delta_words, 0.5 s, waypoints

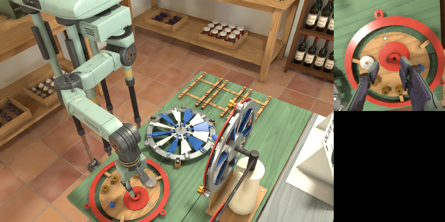R -145 830 507, 0 100 1, -78 1 -62, 44. Base. Camera 907, -3 69 72, 100 5 0

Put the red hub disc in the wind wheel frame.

R left 7 down 19 near 12 tipnear 1
